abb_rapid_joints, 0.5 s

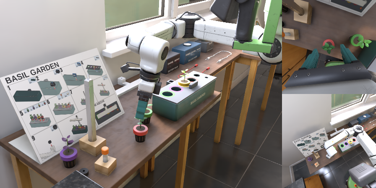R joints 30 89 -91 111 -100 86 68, 732 185 126, 16 4 -99, 22 -97 0, 72. Torso joints 344. Base. Camera 423 976 604, 33 -83 -44, -93 -38 2
MoveAbsJ [30.1,89.3,-90.6,111.2,-99.9,85.9,68.4], vmax, fine, tool0;
g_MoveTo 72.4;
Set_torso [344.4];
Set_base [0.0,0.0,0.0];

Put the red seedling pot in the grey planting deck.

MoveAbsJ [29.5,88.2,-91.9,110.3,-101.4,85.0,68.3], vmax, fine, tool0;
Set_base [0.1,-0.2,0.0];
